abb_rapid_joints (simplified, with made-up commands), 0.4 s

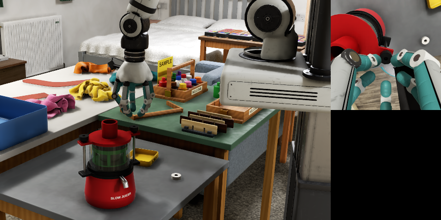R joints 7 23 134 -1 23 170, 429 -48 269, 0 -1 -100, -100 -5 0, 35, tips 0 -25 147, 24 -8 146, 15 21 146, -15 21 146, -24 -8 146. Torso joints 839. Base. Camera 100 1291 712, 16 -94 -31, -98 -18 3
MoveAbsJ [7.4,22.9,133.7,-0.6,23.0,170.2], v10, fine, tool0;
g_MoveTo 35.4;
Set_thumb [0.0,-25.3,146.7];
Set_index [24.2,-7.7,146.2];
Set_middle [15.2,20.9,146.3];
Set_ring [-15.1,21.0,146.2];
Set_little [-24.1,-8.2,146.2];
Set_torso [839.5];
Set_base [0.0,0.0,0.0];

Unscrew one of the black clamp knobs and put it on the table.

MoveAbsJ [7.4,26.8,133.2,-0.7,19.7,170.4], v60, fine, tool0;
g_MoveTo 35.5;
Set_thumb [0.0,-25.4,146.4];
Set_index [24.6,-7.7,146.4];
Set_middle [15.5,21.2,146.4];
Set_ring [-15.4,21.2,146.3];
Set_little [-24.9,-8.2,146.3];
